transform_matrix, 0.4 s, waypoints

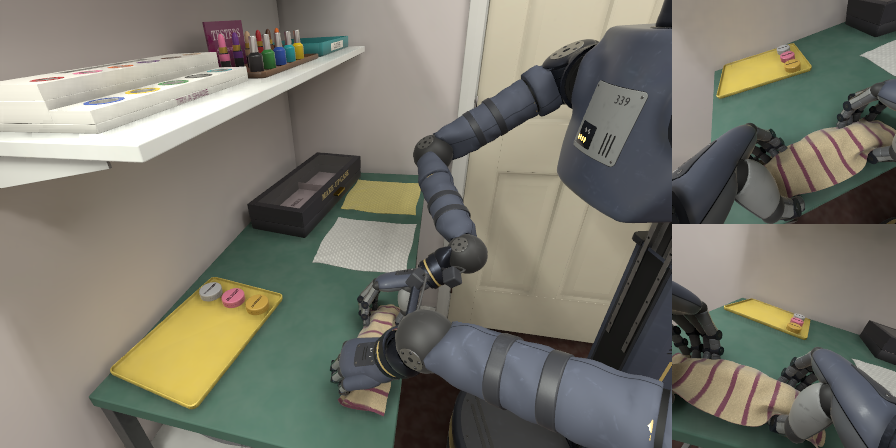R 499 96 482, 34 29 -89, 91 -32 25, 36, tips 15 19 124, 21 69 125, 4 72 125, -12 75 122, -28 67 109. L 514 215 492, -19 -32 -93, -97 23 12, 61, tips 15 -9 124, 21 -84 126, 4 -85 125, -12 -85 121, -27 -87 109. Base. Camera 524 623 1021, 8 -86 -50, -100 -6 -6
right matrix: 0.219 0.914 0.343 0.499 0.901 -0.324 0.289 0.096 0.375 0.245 -0.894 0.482; gripper: 0.036; thumb: 0.015 0.019 0.124; index: 0.021 0.069 0.125; middle: 0.004 0.072 0.125; ring: -0.012 0.075 0.122; little: -0.028 0.067 0.109
left matrix: -0.175 -0.966 -0.189 0.514 -0.918 0.230 -0.325 0.215 0.357 0.117 -0.927 0.492; gripper: 0.061; thumb: 0.015 -0.009 0.124; index: 0.021 -0.084 0.126; middle: 0.004 -0.085 0.125; ring: -0.012 -0.085 0.121; little: -0.027 -0.087 0.109
base: 0.000 0.000 0.000

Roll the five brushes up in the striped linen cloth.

right matrix: 0.220 0.913 0.343 0.499 0.901 -0.325 0.289 0.096 0.375 0.245 -0.894 0.482; gripper: 0.033; thumb: 0.015 0.022 0.124; middle: 0.004 0.070 0.125; ring: -0.012 0.074 0.122
left matrix: -0.092 -0.900 -0.426 0.517 -0.937 0.223 -0.269 0.214 0.337 0.374 -0.864 0.502; gripper: 0.060; middle: 0.004 -0.084 0.125; ring: -0.012 -0.084 0.122; little: -0.027 -0.087 0.110
